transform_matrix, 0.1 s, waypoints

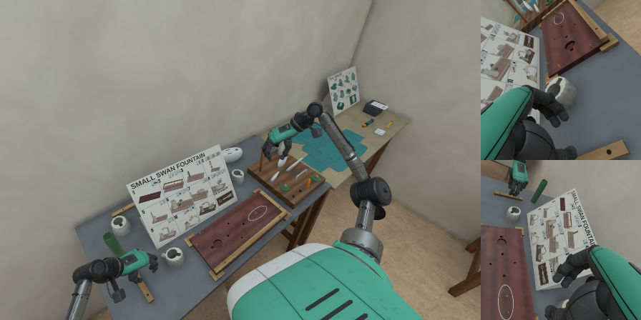R 459 -398 322, -1 0 -100, 65 76 0, 31, tips 15 23 125, 23 69 125, 6 70 125, -10 40 66, -22 39 60. L 532 150 37, -2 -3 -100, -13 99 -2, 34, tips 15 -22 125, 24 -72 125, 6 -71 126, -10 -40 66, -21 -39 60. Base. Camera 90 157 889, 52 -52 -67, -68 -73 4
right matrix: -0.764 0.646 -0.005 0.459 0.646 0.764 0.000 -0.398 0.004 -0.003 -1.000 0.322; gripper: 0.031; thumb: 0.015 0.023 0.125; index: 0.023 0.069 0.125; middle: 0.006 0.070 0.125; ring: -0.010 0.040 0.066; little: -0.022 0.039 0.060
left matrix: -0.992 -0.129 -0.018 0.532 -0.128 0.991 -0.027 0.150 0.022 -0.024 -0.999 0.037; gripper: 0.034; thumb: 0.015 -0.022 0.125; index: 0.024 -0.072 0.125; middle: 0.006 -0.071 0.126; ring: -0.010 -0.040 0.066; little: -0.021 -0.039 0.060
base: 0.000 0.000 0.000

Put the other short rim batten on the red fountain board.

right matrix: -0.764 0.646 -0.006 0.459 0.646 0.764 0.000 -0.398 0.004 -0.004 -1.000 0.321; gripper: 0.032; index: 0.023 0.070 0.125; little: -0.021 0.039 0.059
left matrix: -1.000 -0.016 -0.004 0.543 -0.016 1.000 -0.008 0.178 0.004 -0.008 -1.000 0.008; gripper: 0.035; index: 0.024 -0.072 0.126; middle: 0.007 -0.071 0.125; little: -0.021 -0.039 0.059
